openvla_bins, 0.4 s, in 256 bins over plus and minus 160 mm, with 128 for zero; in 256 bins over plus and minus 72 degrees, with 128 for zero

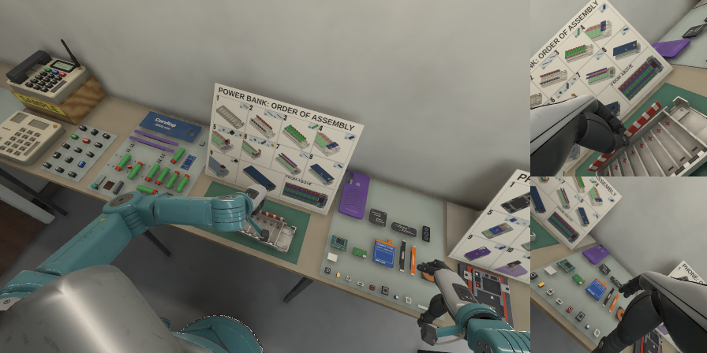R 351 261 579, -5 51 86, 33 -80 50, 96, tips 15 -12 123, 21 106 124, 4 106 125. L -25 96 763, -1 50 86, -39 79 -47, 0, tips 15 -41 125, 20 -54 125, 5 -54 125. Base. Camera 1620, 5 -52 -86

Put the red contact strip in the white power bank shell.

128 128 128 128 128 128 255 128 128 128 128 128 128 128 128 128 125 131 135 130 128 131 0 128 128 128 128 128 128 128 128 128 128 128 128
